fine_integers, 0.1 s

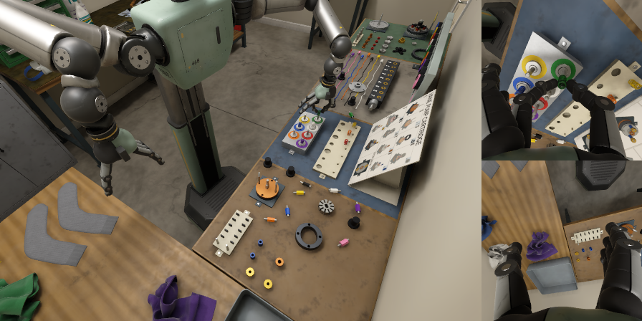R 325 -455 1268, 0 0 -100, 0 100 0, 126, tips 0 -75 145, 23 74 147, 0 74 147, -23 74 147. L 430 393 983, -4 -3 -100, 76 64 -5, 11, tips 0 16 145, 23 -92 137, 0 -13 146, -23 -93 137. Base. Camera 822 -515 1789, -46 42 -78, 73 68 -6
32477,-45514,126752,-7,-31398,-15,12610,0,-7530,14509,2303,7362,14674,0,7362,14674,-2303,7362,14674,43027,39270,98278,-13166,-28265,674,1132,0,1575,14473,2303,-9225,13657,0,-1327,14623,-2303,-9274,13685,0,0,0

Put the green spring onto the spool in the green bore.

32482,-45504,126749,-8,-31407,-18,12610,0,-7528,14510,2303,7360,14675,0,7360,14675,-2303,7360,14675,43004,39214,97306,-13169,-28278,662,0,0,1290,14391,2303,-9285,13649,0,-877,14481,-2303,-9239,13708,2,16,0
